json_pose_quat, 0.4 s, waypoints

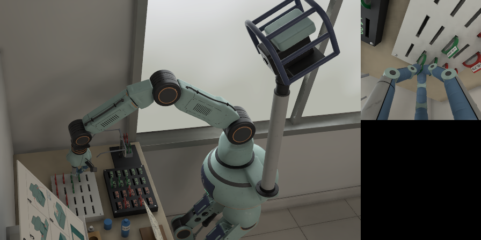R 589 -84 74, 1 -22 -98, 100 0 1, 0, tips 0 -8 146, 5 5 145, -5 5 145. Base. Camera 751 1260 1383, -31 -74 -60, -95 30 12
{"arm": {"position": [0.589, -0.084, 0.074], "rotation": [0.081, 0.702, 0.704, -0.076], "gripper": 0.000, "thumb": [0.000, -0.008, 0.146], "index": [0.005, 0.005, 0.145], "middle": [-0.005, 0.005, 0.145]}, "base": [0.000, 0.000, 0.000]}

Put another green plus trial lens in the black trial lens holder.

{"arm": {"position": [0.557, -0.084, 0.128], "rotation": [0.079, 0.701, 0.704, -0.075], "gripper": 0.032, "thumb": [0.000, 0.018, 0.128], "index": [-0.023, -0.013, 0.118], "middle": [0.024, -0.014, 0.118]}}
